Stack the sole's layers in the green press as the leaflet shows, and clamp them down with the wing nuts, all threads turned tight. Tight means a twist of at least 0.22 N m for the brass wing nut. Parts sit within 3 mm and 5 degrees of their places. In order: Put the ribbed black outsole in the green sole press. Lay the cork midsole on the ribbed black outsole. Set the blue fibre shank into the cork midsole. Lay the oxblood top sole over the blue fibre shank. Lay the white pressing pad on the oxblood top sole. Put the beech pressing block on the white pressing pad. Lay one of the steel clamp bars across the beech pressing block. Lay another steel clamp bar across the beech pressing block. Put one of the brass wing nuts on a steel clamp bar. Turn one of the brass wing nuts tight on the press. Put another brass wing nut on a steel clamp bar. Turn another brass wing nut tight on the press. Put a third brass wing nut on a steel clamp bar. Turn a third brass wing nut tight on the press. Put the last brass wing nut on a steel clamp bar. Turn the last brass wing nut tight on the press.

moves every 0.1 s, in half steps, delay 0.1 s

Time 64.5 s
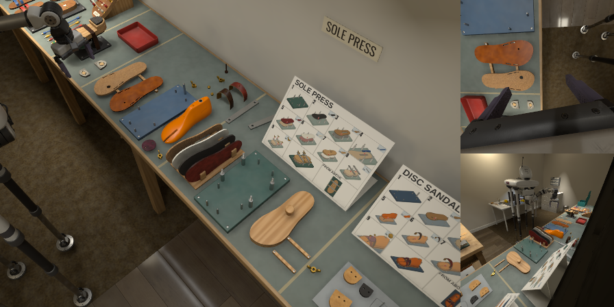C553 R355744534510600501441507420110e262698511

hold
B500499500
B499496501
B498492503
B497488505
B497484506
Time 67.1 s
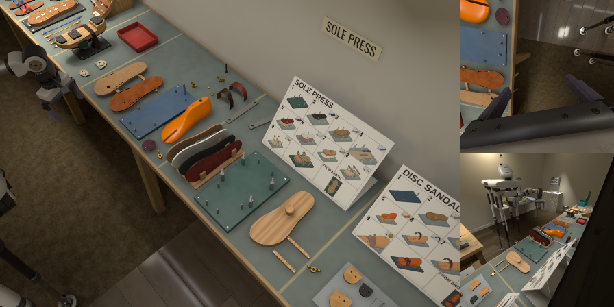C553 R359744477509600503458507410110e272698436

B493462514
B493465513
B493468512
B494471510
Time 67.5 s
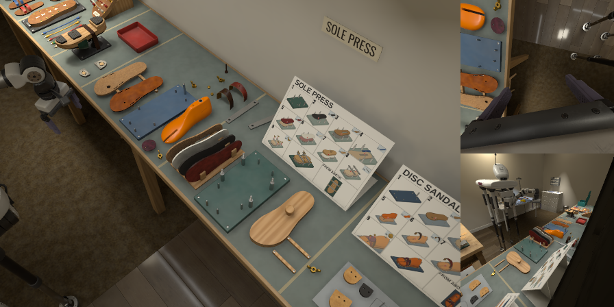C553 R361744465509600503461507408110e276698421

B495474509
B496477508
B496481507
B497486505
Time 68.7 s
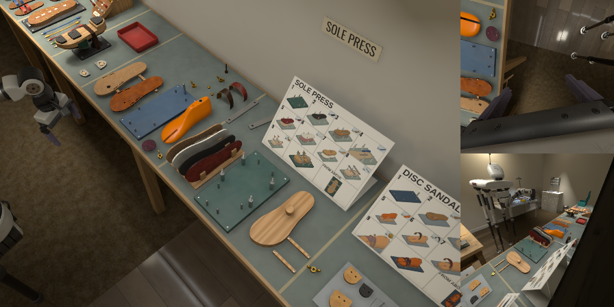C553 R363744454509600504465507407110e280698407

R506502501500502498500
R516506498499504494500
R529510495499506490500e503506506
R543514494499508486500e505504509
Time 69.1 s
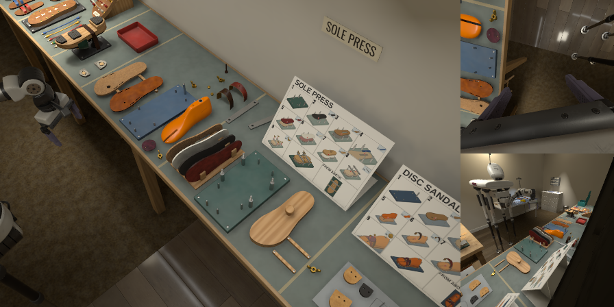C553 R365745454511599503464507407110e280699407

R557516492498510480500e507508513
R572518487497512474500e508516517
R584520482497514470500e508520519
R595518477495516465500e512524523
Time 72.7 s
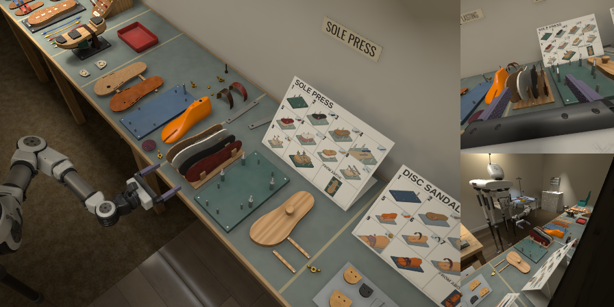C553 R448768424574510566567499426110e333754439

hold
hold
R500500500
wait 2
R502504504500500500489
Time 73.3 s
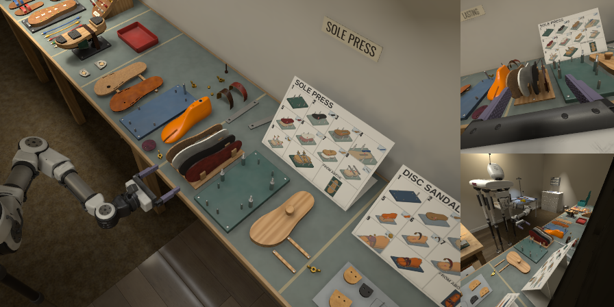C553 R447769424573512568568500427110e333755439

R505512511500500500463
R506522519
R508528525500500500460
R509532529500500502460
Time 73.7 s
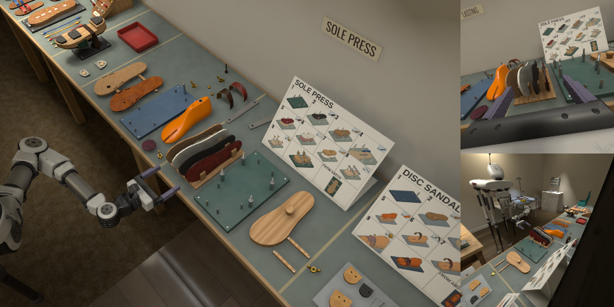C553 R448771426573512568568500427091e333755439

R511532529500502502460
R513528529500502500466
R517524532500500500474
R523520532
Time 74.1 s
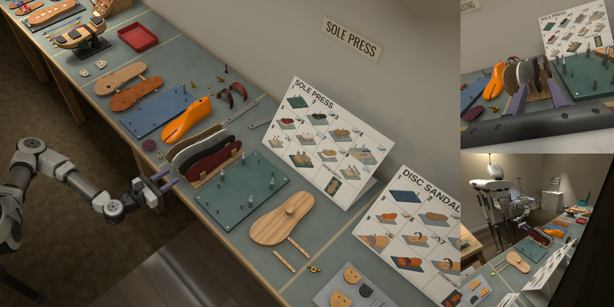C553 R450778432573512567568500426034e331756439

R531516533
R535512534
R539508534
R533506529
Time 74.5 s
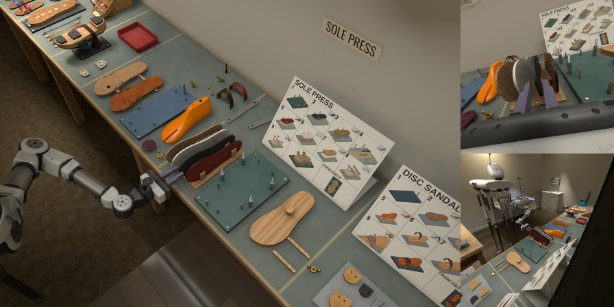C553 R456781438573512568568500427022e334756439

R522504520
R511502509500502500500
hold
hold
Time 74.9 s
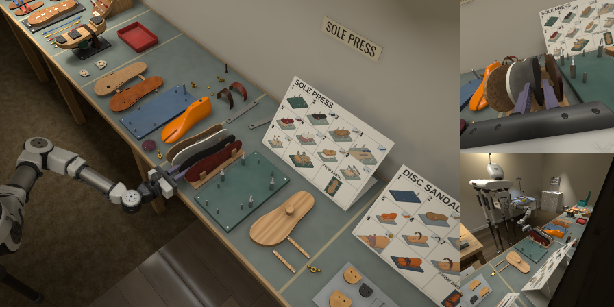C553 R461782443573512567568500426022e337756439

R500500500500500500478
hold
hold
hold
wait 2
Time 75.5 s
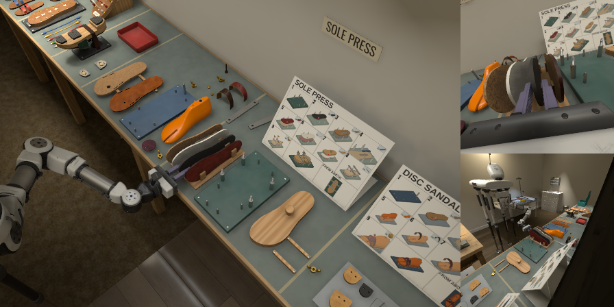C553 R461782443573512567568500426012e337756439

hold
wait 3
R500484500
R500466500
R500440500500500498500
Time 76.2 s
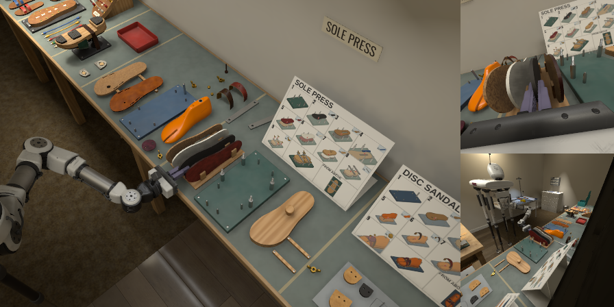C553 R461781443573513567567500426005e337755440

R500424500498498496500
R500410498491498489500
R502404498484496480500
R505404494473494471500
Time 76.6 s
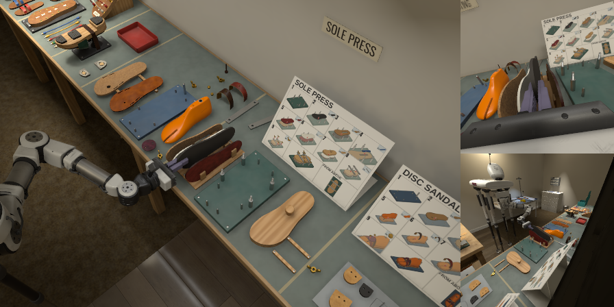C553 R461767443573513567568496427005e336749441

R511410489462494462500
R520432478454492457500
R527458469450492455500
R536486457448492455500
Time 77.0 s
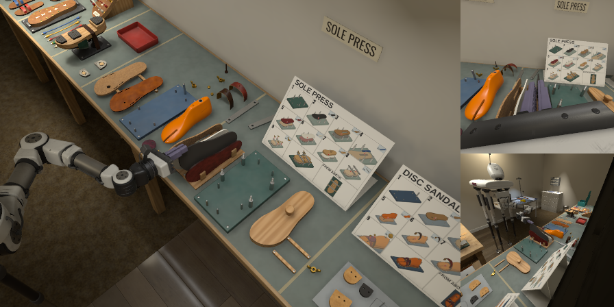C553 R463750441573512567566463435000e339753441

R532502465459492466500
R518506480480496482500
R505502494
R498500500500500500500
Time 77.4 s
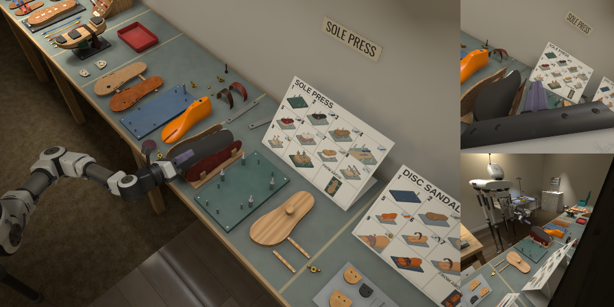C553 R469748434573514567557433452000e350765437

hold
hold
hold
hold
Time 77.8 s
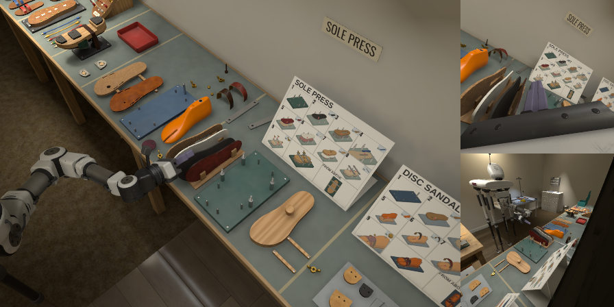C553 R469748434573514567557433453000e349765437

R486510497502500502519
R469524493506502505500
R445540490511504509500
R429552487515504512500
R429562487517504514500
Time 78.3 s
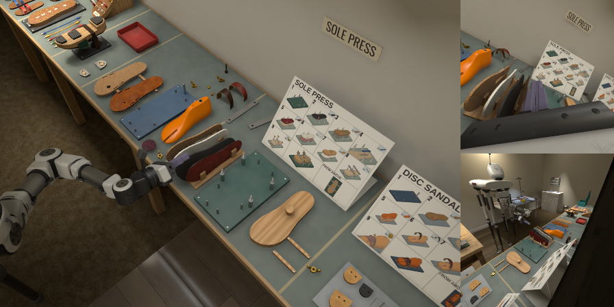C553 R463753433573514567558436449006e343766436

R439566488519506514500
R455572491522506516500
R469576493524506519500
R484576496524506520500
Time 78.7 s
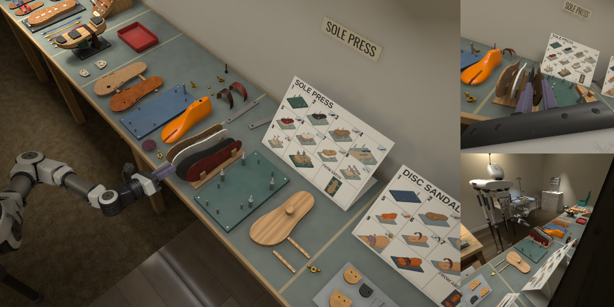C553 R450766430574512566562450439019e327768433

R494570499522506518500
R498552500517504514500
R500532500511504509500
R500514500
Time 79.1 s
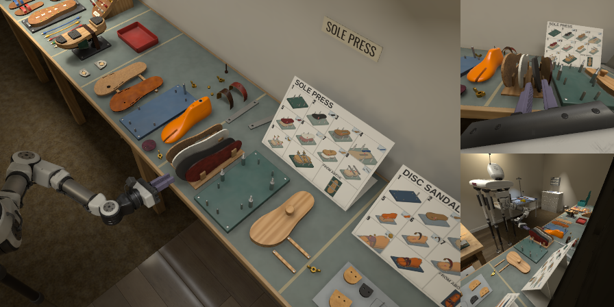C553 R448779430575511565564468431019e323766433

hold
hold
hold
hold
R509500507
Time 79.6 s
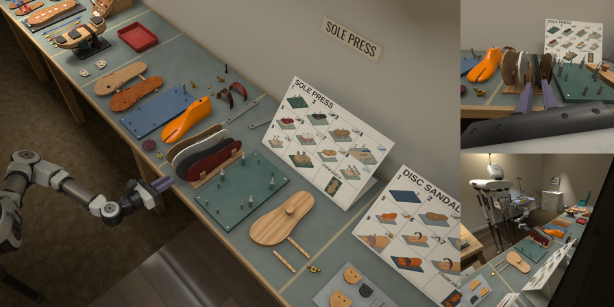C553 R448781430576511564564470429019e323766433

R519500516498500500500
R528502525
R533502529
R537504532
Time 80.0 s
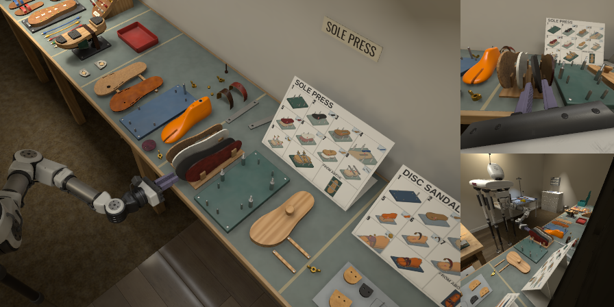C553 R452781433576511564564470430019e325765434

R535506530
R528504525
R521502516498500498500
R511500509
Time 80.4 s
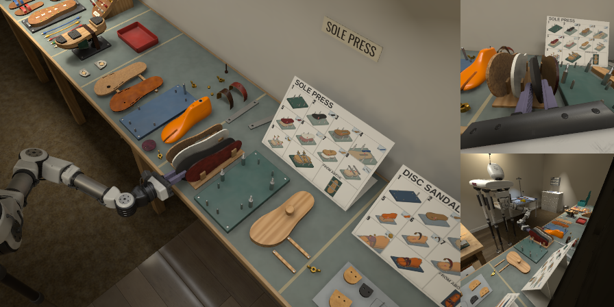C553 R459782439576511564564470430019e330765435

R504502502
hold
R500500500500500500481
R500500500
hold
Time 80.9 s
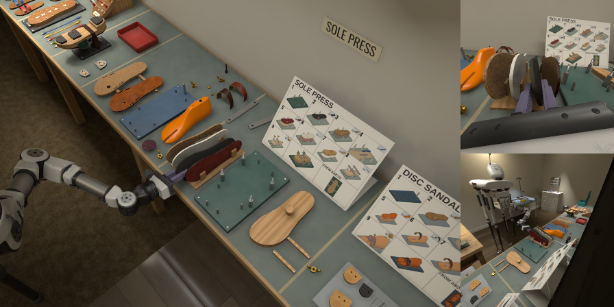C553 R459782440576511564564468430019e331765435

hold
hold
hold
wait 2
R498484502
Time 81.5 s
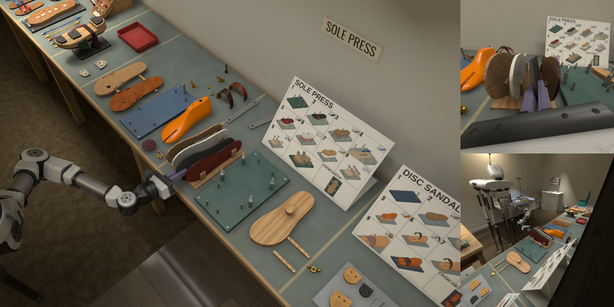C553 R459782440576511564564469430005e331765435

R498464502
R495438506
R495422506
R495406506498498496500
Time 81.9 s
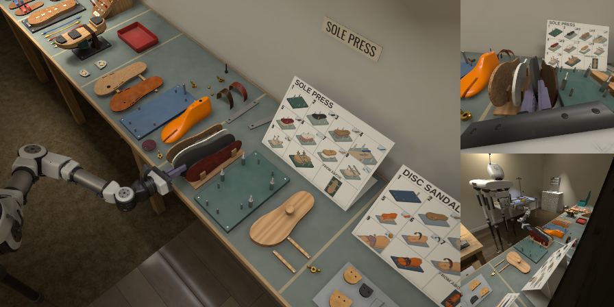C553 R459774440576512564564469430005e331762437

R500398500495498491500
R509400493485498484500
R518412484476496478500
R531438471465492468500
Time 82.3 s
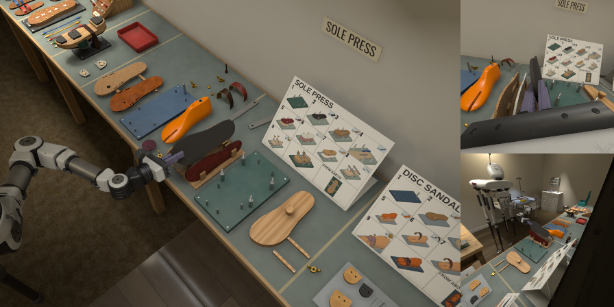C553 R459755440576512564563459434005e332754439

R542468460458490462500
R553494453450488457500e593578473
R558510447446488454500
R558518445446488456500
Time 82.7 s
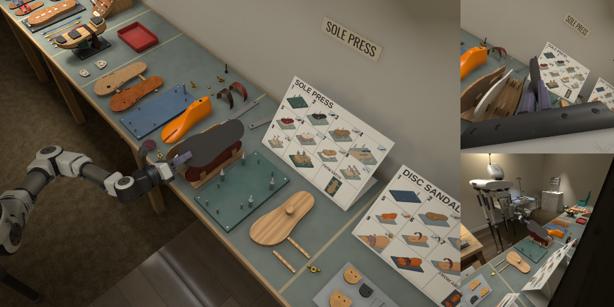C553 R468749432574513566552426457005e346764437

R556524445448490457500
R551534449456490461500
R547548454463492466500
R540564458471494473500
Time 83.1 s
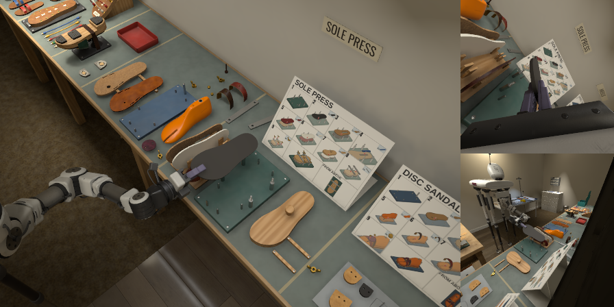C553 R479755422573515567530405490005e364780426

R536574461476496480500
R532576463481498484500e512542457
R527568469485498486500
R519550476491498489500
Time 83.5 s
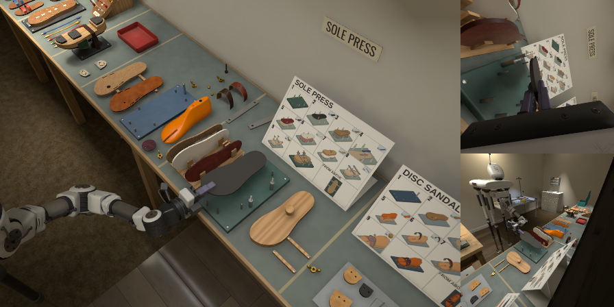C553 R487770414573516567516401506005e369791416

R512532485495498493500
R505514492496500496500
R502504498
hold
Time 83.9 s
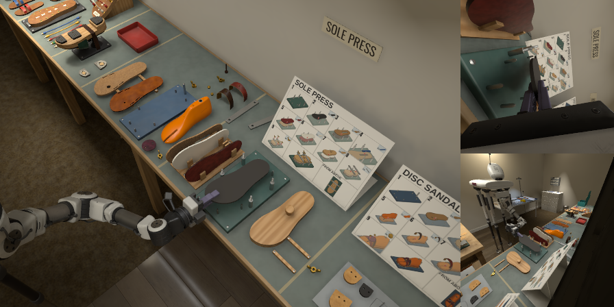C553 R489776411573516567512401511005e370795411

hold
hold
R500506502
R502516502
R504530504502500498500
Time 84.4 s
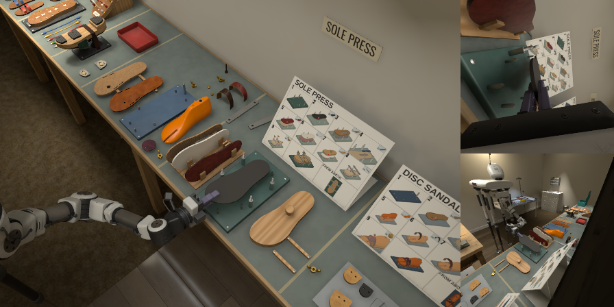C553 R489777411573516567512401511005e369796411

R506538505502500496500
R507536507
R509528507
R507522507502500498500
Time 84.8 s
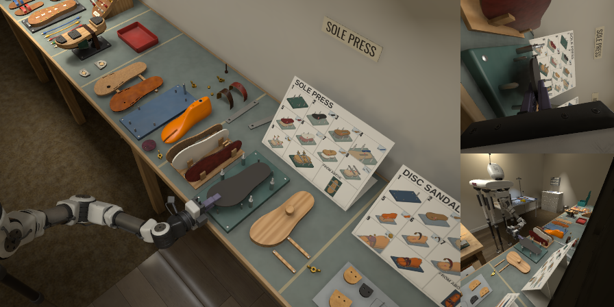C553 R490784413573514567510401510005e367798409

R506518505502500496500
R504518504505500494500
R500520500507500493500
R498518500507500493500
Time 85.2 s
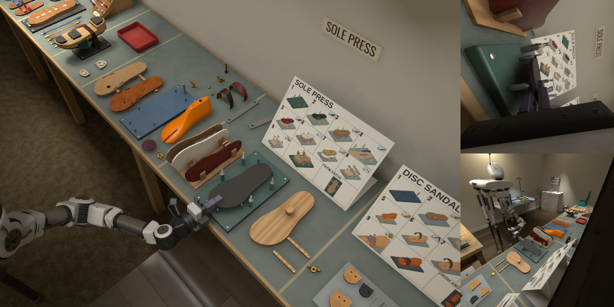C553 R491788413573511567507401508005e366799408

R500514500502500496510
R500506500500500498508
hold
R500500500
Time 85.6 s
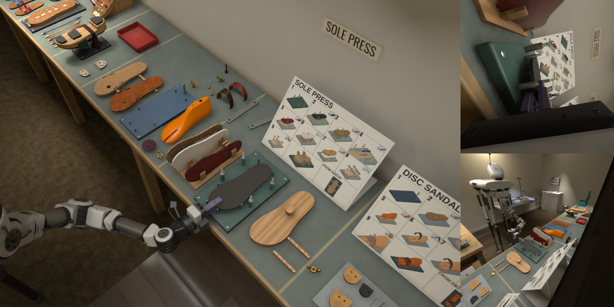C553 R491790413574508567505400506005e365801407

hold
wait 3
R494500495
R487500489e494500501
R480500480
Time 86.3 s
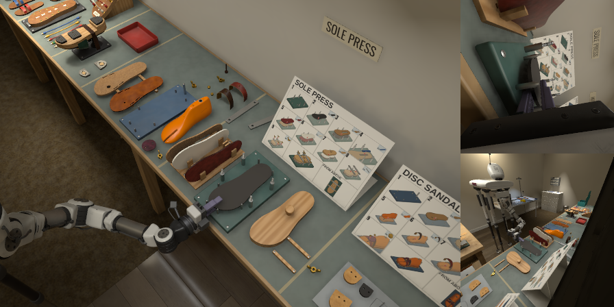C553 R491790413574508567505400506013e365801407

R474498477
R471500473
R469498473
R465496470502500502500
